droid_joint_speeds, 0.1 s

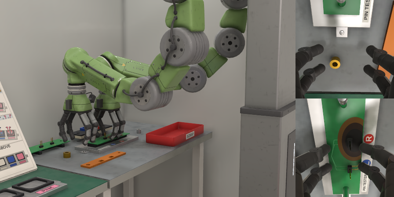R joints -26 8 26 72 131 132 -22, 486 1 39, 0 0 -100, -100 0 0, 45, tips 18 -30 147, 18 31 147, -18 31 147, -18 -31 147. L joints -4 -3 31 83 122 145 126, 479 168 59, -1 0 -100, -100 0 1, 67, tips 19 41 147, 18 -42 146, -18 -42 146, -18 42 147. Torso joints 749. Base. Camera -468 1256 407, 52 -84 -15, -85 -53 0

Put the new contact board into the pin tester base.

[0.00, 0.00, 0.00, 0.00, 0.00, 0.00, 0.00, 0.78, 0.000, 0.088, -0.009, 0.000, -0.100, -0.009, 0.000, -0.100, -0.009, 0.000, 0.095, -0.009, 0.05, 0.89, -0.39, -0.67, 0.27, -0.35, 0.22, 0.46, 0.000, 0.000, 0.000, 0.000, 0.000, 0.000, 0.000, 0.000, 0.000, 0.000, 0.000, 0.000, 0.000, 0.000, 0.000, 0.00]
